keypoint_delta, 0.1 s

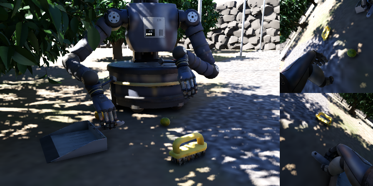R -128 357 1005, 11 99 7, 55 0 -83, 16, tips 16 31 124, 20 62 125, 3 61 125, -13 60 121, -27 58 109. L 217 269 1177, 14 99 0, -2 0 100, 52, tips 15 -14 124, 21 -80 125, 4 -81 126, -12 -81 122, -28 -83 109. Camera 409, 0 21 98, 100 1 0

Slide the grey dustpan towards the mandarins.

R541500499513500487492500509t499525490i500485495m500494498r501498499l500500499 L500500500500500504500500495t500500500i500500500m500500500r500500500l500500500
